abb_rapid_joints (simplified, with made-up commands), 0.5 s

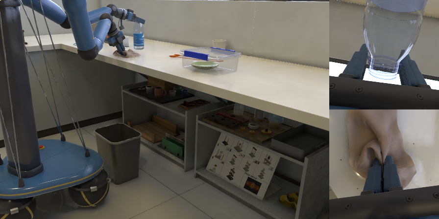R joints -21 17 105 -18 -99 125, 579 -93 771, 44 -15 -88, 83 -30 47, 8. L joints -14 50 56 19 -37 -19, 865 -30 937, 84 -42 -34, 44 90 0, 55. Torso joints 508. Base. Camera -976 -1330 1091, 81 49 -33, 52 -86 0
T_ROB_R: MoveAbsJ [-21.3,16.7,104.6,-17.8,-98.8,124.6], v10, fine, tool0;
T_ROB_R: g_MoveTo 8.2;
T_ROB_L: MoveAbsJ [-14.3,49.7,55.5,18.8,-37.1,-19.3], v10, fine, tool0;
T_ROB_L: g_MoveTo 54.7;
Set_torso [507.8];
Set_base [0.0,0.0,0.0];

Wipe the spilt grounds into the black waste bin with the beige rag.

T_ROB_R: MoveAbsJ [-24.2,11.5,111.3,-17.1,-101.8,124.1], v100, fine, tool0;
T_ROB_R: g_MoveTo 4.1;
T_ROB_L: MoveAbsJ [-14.3,49.8,55.4,18.7,-37.1,-19.3], v10, fine, tool0;
T_ROB_L: g_MoveTo 51.8;
Set_base [0.0,0.2,0.0];
